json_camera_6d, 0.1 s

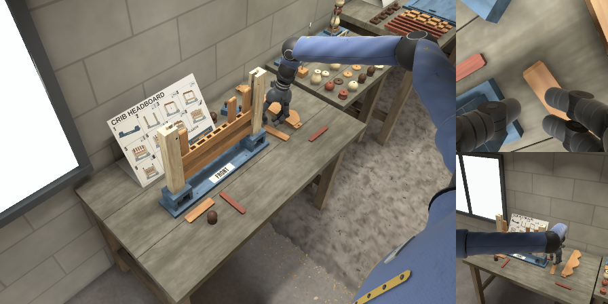R 189 -140 1638, -18 71 68, 96 -3 29, 23, tips 0 -23 176, 15 22 178, -15 22 178. Base. Camera 1889, 1 -68 -74
{"arm": {"position": [0.189, -0.140, 1.638], "rotation": [-0.232, -0.702, 0.673, 0.955, -0.035, 0.293], "gripper": 0.023, "thumb": [0.000, -0.023, 0.176], "index": [0.015, 0.022, 0.178], "middle": [-0.015, 0.022, 0.178]}, "base": [0.000, 0.000, 0.000]}

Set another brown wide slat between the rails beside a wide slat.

{"arm": {"position": [0.192, -0.139, 1.637], "rotation": [-0.274, -0.703, 0.656, 0.946, -0.076, 0.314], "gripper": 0.032, "thumb": [0.000, -0.030, 0.176], "index": [0.015, 0.028, 0.178], "middle": [-0.015, 0.029, 0.178]}, "base": [0.000, 0.000, 0.000]}
